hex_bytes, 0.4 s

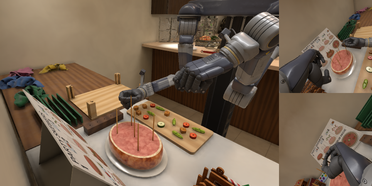R -32 297 558, 19 -18 -97, -98 0 -19, 0, tips 17 38 106, 19 51 108, 7 45 63, -10 43 56, -22 41 51. L 147 206 437, -20 97 15, 97 18 14, 14, tips 17 -27 106, 17 -68 108, 6 -44 75, -10 -40 66, -21 -39 60. Base. Camera 489, 0 43 90, 100 -1 0

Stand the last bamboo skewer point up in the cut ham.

7487FF7E7800800800FFB800800800800800800800800800800800800800800800800800800800800800DA9800800800800800800800800800800800800800800800800800800
